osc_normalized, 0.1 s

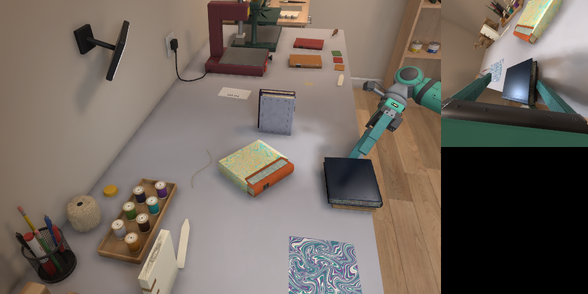R 608 -92 79, -19 85 -50, 45 -37 -81, 128. Camera 214 560 658, 68 -38 -62, -51 -86 -4

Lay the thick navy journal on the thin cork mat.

[0.034, -0.026, 0.031, 0.000, 0.000, 0.000, -1.00]
